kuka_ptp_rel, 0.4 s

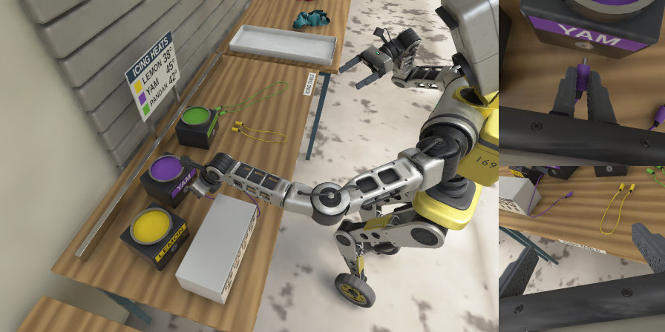R joints 52 30 -29 137 -117 84 29, 388 -23 1102, 49 73 -48, 79 -60 -11, 110. L joints 70 61 -66 53 -100 57 -2, 593 559 902, 53 8 -85, 15 -99 0, 14. Torso joints 380. Base. Camera 124 870 1662, 40 -50 -77, -78 -62 0

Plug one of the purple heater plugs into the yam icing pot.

L: PTP_REL {A1 -1.13, A2 -4.92, A3 0.28, A4 -8.45, A5 1.18, A6 -2.88, A7 -4.58}
L: GRIP(0.1)
